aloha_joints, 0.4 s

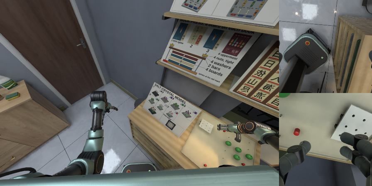R joints -22 65 70 77 -42 -93, 363 -673 886, 31 -8 -95, 33 94 3, 43, tips 0 -31 146, 12 30 147, -12 29 147. L joints 13 -4 100 -4 -113 136, 474 212 966, 0 0 -100, 73 -68 0, 126, tips 0 75 145, 12 -74 147, -12 -74 147. Torso joints 861. Base. Camera 130 -6 1619, 65 -3 -76, -4 -100 0
[0.227, -0.078, 1.745, -0.078, -1.972, 2.377, 1.00, 0.000, 0.075, 0.145, 0.012, -0.074, 0.147, -0.012, -0.074, 0.147, -0.386, 1.129, 1.215, 1.345, -0.729, -1.630, 0.34, 0.000, -0.031, 0.146, 0.012, 0.030, 0.147, -0.012, 0.029, 0.147, 0.861, 0.000, 0.000, 0.000]

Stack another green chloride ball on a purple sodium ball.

[0.227, -0.078, 1.744, -0.079, -1.972, 2.377, 1.00, 0.000, 0.075, 0.145, 0.012, -0.074, 0.147, -0.012, -0.074, 0.147, -0.638, 1.217, 1.091, 1.801, -0.528, -1.993, 0.38, 0.000, -0.033, 0.146, 0.012, 0.032, 0.147, -0.012, 0.032, 0.147, 0.861, 0.000, 0.000, 0.000]
